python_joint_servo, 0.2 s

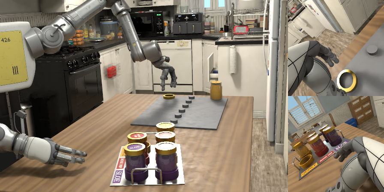R joints 43 33 -67 99 18 -21 110, 624 98 45, -12 88 -47, 99 14 0, 76, tips 11 5 133, 25 97 135, 7 97 135, -11 43 71. L joints 25 125 -91 117 53 -45 144, 198 796 71, 0 0 -100, 34 -94 0, 69, tips 12 -9 134, 26 -94 136, 7 -94 136, -11 -43 71. Torso joints 753. Base. Camera 1614 -246 484, -82 51 -25, 54 84 -6
right.servo_j([0.759, 0.574, -1.171, 1.734, 0.313, -0.368, 1.913])
right.gripper.move(0.076)
right.move_thumb(0.011, 0.005, 0.133)
right.move_index(0.025, 0.097, 0.135)
right.move_middle(0.007, 0.097, 0.135)
right.move_ring(-0.011, 0.043, 0.071)
left.servo_j([0.437, 2.183, -1.587, 2.046, 0.924, -0.786, 2.517])
left.gripper.move(0.069)
left.move_thumb(0.012, -0.009, 0.134)
left.move_index(0.026, -0.094, 0.136)
left.move_middle(0.007, -0.094, 0.136)
left.move_ring(-0.011, -0.043, 0.071)
torso.move(0.753)
base.move(0.000, 0.000, 0.000)

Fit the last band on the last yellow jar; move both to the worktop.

right.move_ring(-0.011, 0.043, 0.072)
left.servo_j([0.435, 2.168, -1.592, 2.038, 0.911, -0.784, 2.531])
left.move_thumb(0.012, -0.008, 0.134)
